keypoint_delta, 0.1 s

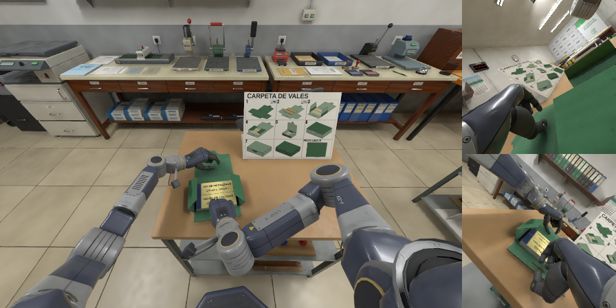R -50 574 268, -8 96 27, -26 -28 92, 7, tips 18 31 106, 18 63 108, 6 43 74, -10 40 66, -22 39 60. L -71 560 498, 60 75 28, -68 66 -30, 8, tips 14 -31 124, 15 -64 125, 6 -44 74, -10 -40 66, -21 -39 60. Base. Camera 585, 0 70 71, 100 0 0

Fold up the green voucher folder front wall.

R500507499499500504501502495t500500500i500500500m499500500r500500500l500500500 L501511497477524487521483507t509532501i500499500m500500500r500500500l500500500 B500500500
